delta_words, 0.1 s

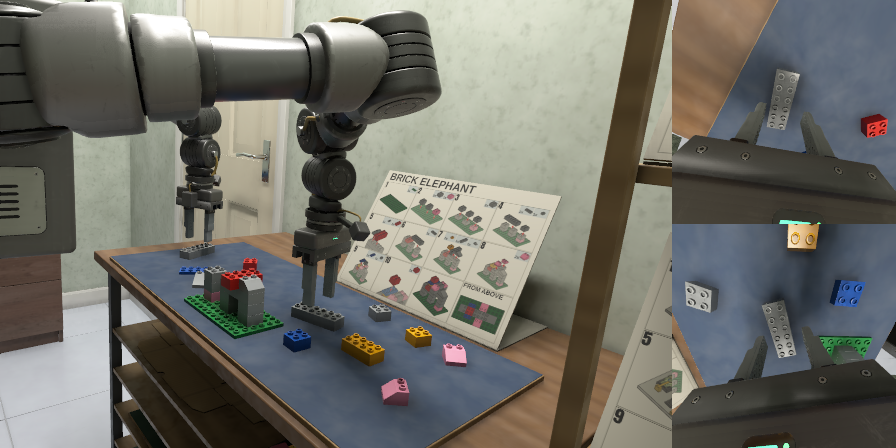R -8 282 778, -1 100 0, -56 0 -83, 50. L -327 283 1145, 0 100 0, 90 0 -44, 50. Base. Camera 1127, 2 19 98, 100 -8 0

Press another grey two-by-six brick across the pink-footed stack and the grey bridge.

R right 0 L right 1 down 1 tipaway 0 B500500500
